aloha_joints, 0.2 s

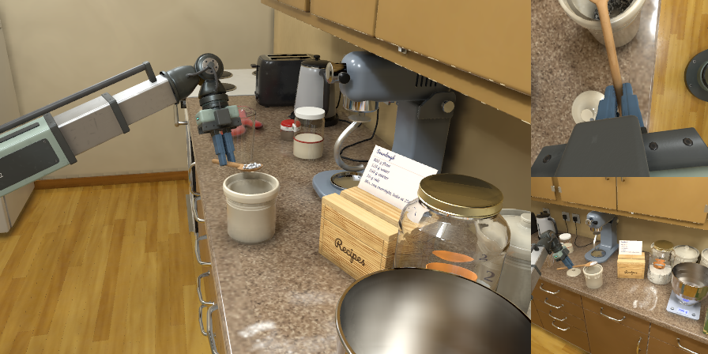R joints -19 108 108 108 -29 -106 87, 726 125 119, 14 -45 -88, -97 -24 -3, 10. Camera 608 -926 552, 18 89 -41, 98 -19 1
[-0.333, 1.884, 0.108, 0.108, -0.514, -1.858, 1.512, 0.11]

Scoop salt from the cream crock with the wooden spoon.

[-0.333, 1.884, 0.108, 0.108, -0.515, -1.858, 1.512, 0.00]
